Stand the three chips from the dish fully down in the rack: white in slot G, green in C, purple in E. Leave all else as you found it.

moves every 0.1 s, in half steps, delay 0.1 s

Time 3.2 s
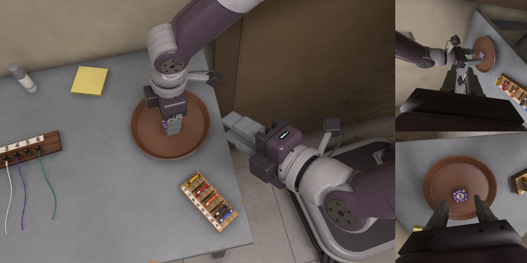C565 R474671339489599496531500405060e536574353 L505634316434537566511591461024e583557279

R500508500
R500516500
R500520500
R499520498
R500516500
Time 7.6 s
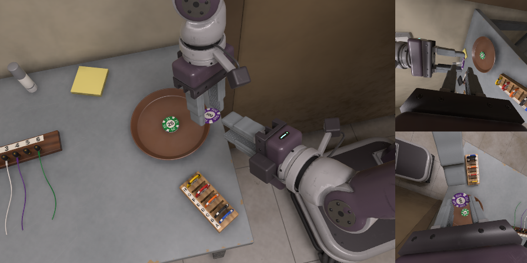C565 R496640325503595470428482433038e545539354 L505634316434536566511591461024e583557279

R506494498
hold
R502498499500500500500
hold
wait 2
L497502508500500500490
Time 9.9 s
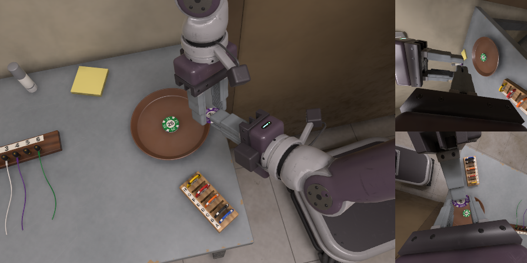C565 R497639325504595469425482436038e546538354 L500638322434538566513591460002e580562282

hold
hold
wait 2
R501492502 L509494495
R498482507501498502500 L517490483
R494488511502490506500 L520492473493498498500
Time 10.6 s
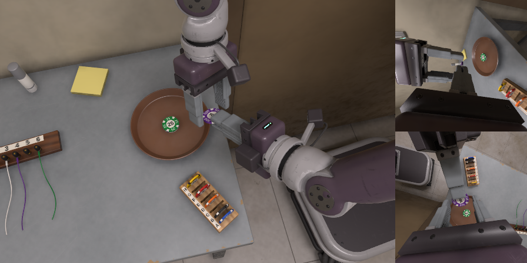C565 R497637325504595469426482435052e546537355 L501637320434537565513591461002e581560281

R488508513505478507500 L516502470484494491500
R482526513507470508500 L504514471475490486500
R479534512510468509500 L494524474470490484500
R477536513511466511500 L490526478468488482500
R477536513509464514500 L491524478468488482500
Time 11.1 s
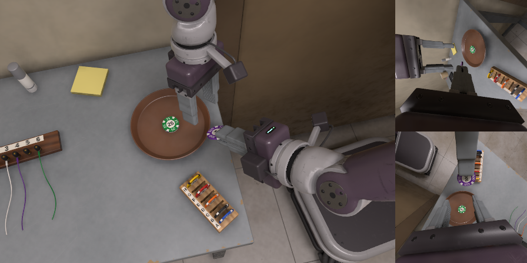C565 R491644329504597477446482418052e542545354 L501641313435557550526579444002e582554283

R479534512509466512500 L493524477468488484500
R480536514509466512500 L493524477468488484500
R477536513509466512500 L493524477468486482500
R475536514509466512500 L493524477468486482500
R477534513509466512500 L493522477468488482500
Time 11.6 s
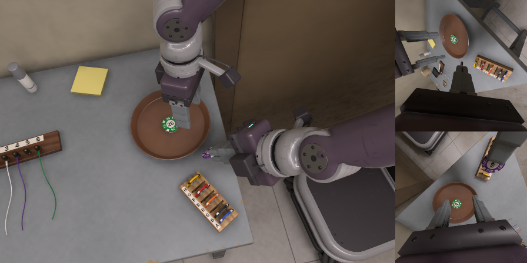C565 R485653332501599485476485404052e539555353 L499648307441577524543555429002e578551288

R477534513509466514500 L495522476468488484500
R477534513511466513500 L493520475468488484500
R479534512511466511500 L493520475468488484500
R477534513509468512500 L497522475468486484500
R477532513509468512500 L500524477468486484500
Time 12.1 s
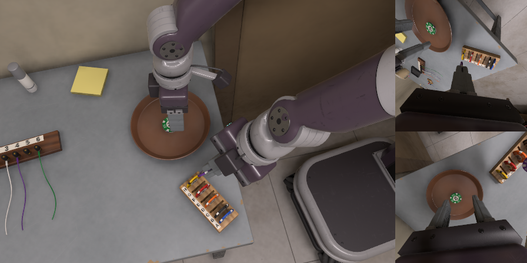C565 R478663336495600492508492401052e537566353 L496654300452588495557527422002e567549295

R479532512509468512500 L498520477470488484500
R480534510508470510500 L498518479473490485500
R484534508507476508500 L500518483476492488500
R493534503504486505500 L500520489484494491500
R498526501 L502520493492496495500
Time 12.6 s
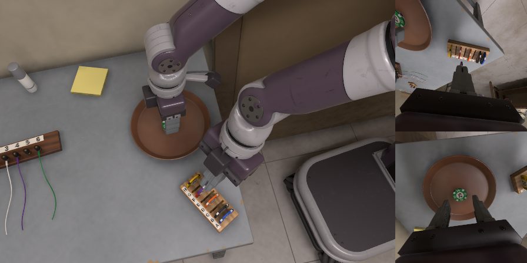C565 R473672339490599496531500405052e536577353 L495659296465589472566502425002e565560300

R502514499 L503512497
R504502499501500502500 L504504499498500501500
R504498499
hold
hold
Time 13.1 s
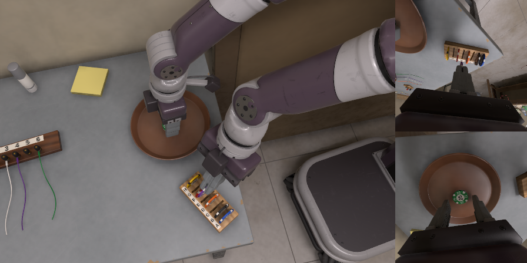C565 R473675339489599496531500405052e536580353 L495661295466589470566500425002e565563301

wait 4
L503496497
hold
hold
hold
R504504499500500500493 L504504499497500499500
R502510499 L506510498494498496500
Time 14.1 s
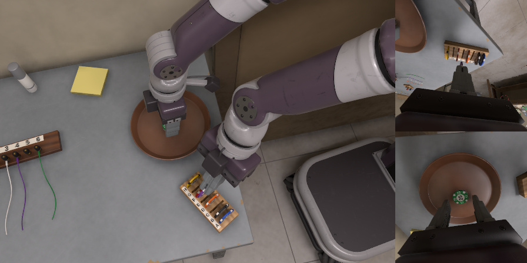C565 R473675339489599496531500405052e536580353 L495661295466589470566500425002e565564301

R502512499 L506520498493498492500
R502510499 L506526500493498494500
R501506497 L506526500495500498500
R504504499 L504520499
L504512499500500500500
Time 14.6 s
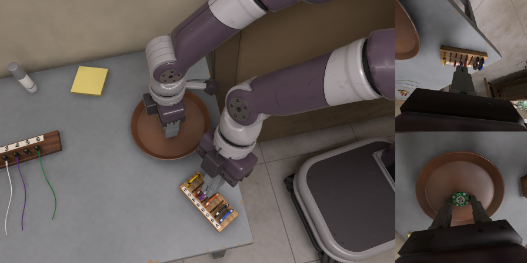C565 R473678338489599496531500405045e537584353 L496667295470589465567493426002e565572302

hold
hold
L504498499
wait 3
L502500499
L503500501
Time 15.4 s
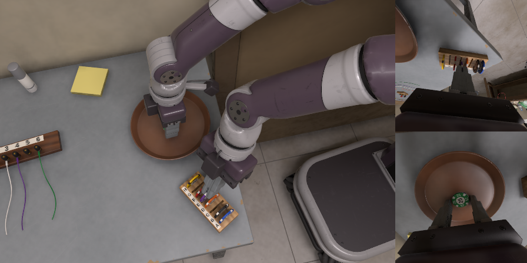C565 R473678338489599496531500405045e537584353 L496668295471589465567493426002e565573302

hold
hold
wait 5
L502506499
L502512499
L504510499
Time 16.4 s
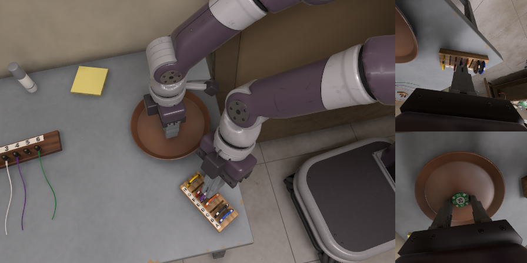C565 R473678338489599496531500405045e537584353 L496670295471589465567492426002e565576302

hold
hold
hold
hold
R504496499500500500491
hold
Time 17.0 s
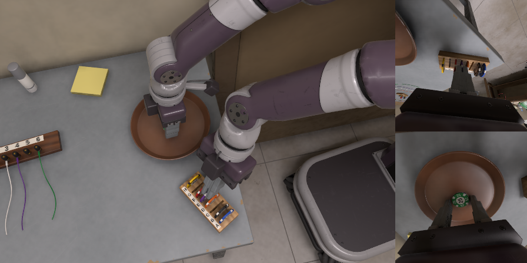C565 R473678338489599496531500405045e537584353 L496671295471589465567493426002e565576302

hold
hold
L502498499
R503498501501500502497 L502504499501500502500
R503496501 L504508499503502503500
R504488499 L504508499
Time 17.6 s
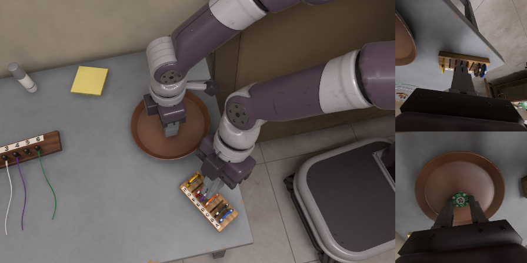C565 R473678339489599496531500405038e537584353 L495672295470589466567494426002e565576302

R504478499 L504504499
R506462498499502498500
R507450497497506499500 L504500499501500502510
R514452492496514495500 L504500499502500499505
R522460490495524491500
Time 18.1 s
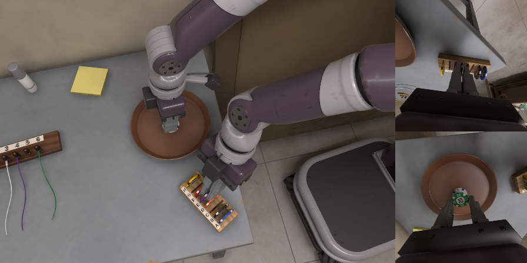C565 R474669338490599495526498404038e536574353 L495672296469589466566495425005e565577302

R525464486492528490500 L503498497500500500500
R525466488492530490500 L502496499501500502500
R525468488492530490500 L502498499504502505500
R525470488492528490500 L504494499507502506500
R527470486492528490500 L504480499506502504500
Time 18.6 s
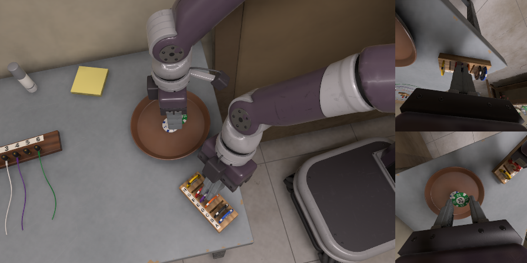C565 R480662335496599490500490400038e537564353 L495672295467589469566498425004e565574301

R525470486493530492500 L504464499503502503500
R525468486493530492500 L503446501503502503500
R525468486492528490500 L504436505508502505520
R525468486492528490500 L505444513519506510500
R525470488492528490500 L509460518527510515500
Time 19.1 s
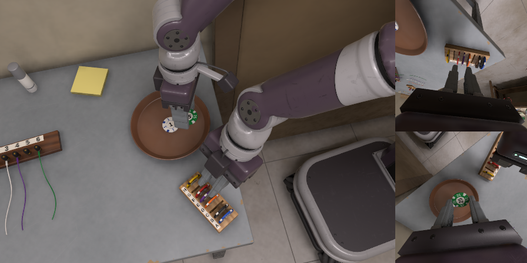C565 R485654331500599484473485405038e539555353 L496660297461589477563507423024e565559300

R525470486492530490500 L510468520532512518500
R523470487492528490500 L509470522532512518500
R521474488493524492500 L510476522531512514500
R518476491495522493500 L514480520528510511500
R518478491495520493500 L515480516526510512500
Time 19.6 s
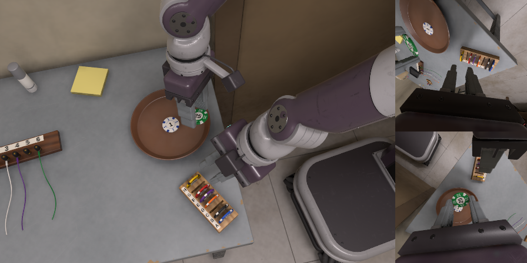C565 R490647328503597478450482415038e542547353 L497654303448586505552536423024e570550293

R522474490493522492500 L515476518527510513500
R523470487493526492500 L514472520530512516500
R523470487493528492500 L516470524532512518500
R521472488493528492500 L515470522535514519500
R518478491495522491500 L513468523535514519500
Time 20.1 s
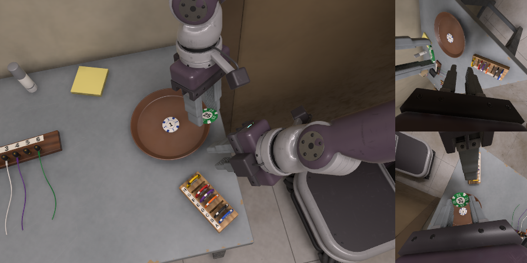C565 R495641325503596471431481430038e545540354 L500647309439573532538562431024e585556286

R512484493496514495500 L512466521535512519500
R507490495497508497500 L510466522534512517500
Re498498501 L513468523532514518500e521532481
L512470521532514518500e509528484
L513470518530512516500
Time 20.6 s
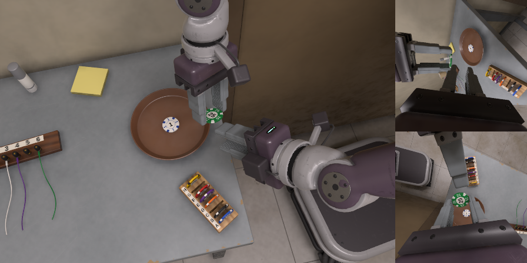C565 R497639325504595469425482436038e545538354 L503639314435550557520584450024e591562281

L509476514525508514500
L508484510517506511500
L504490505508504505500
L503496501505502502500
hold
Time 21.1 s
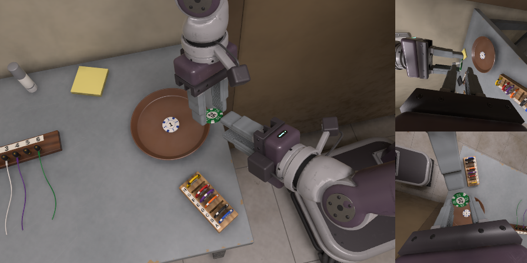C565 R497639325504595469425482436038e545538354 L504635317435537566511591461024e590564279

L502498499
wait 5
L503498501
hold
hold
hold
L493504509499500498490
